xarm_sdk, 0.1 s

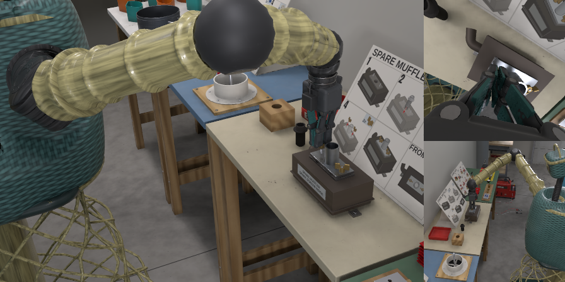R 665 -332 131, 0 0 -100, 22 -98 0, 3. Base. Camera 44 -1318 812, 28 82 -50, 93 -37 -7
arm.set_servo_cartesian([665.4, -332.0, 131.5, -180.0, -0.1, 12.4])
arm.set_gripper_position(20)
base.move(0.0, 0.0, 0.0)

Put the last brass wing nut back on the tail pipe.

arm.set_servo_cartesian([665.5, -332.6, 127.1, -180.0, -0.2, 12.4])
arm.set_gripper_position(0)
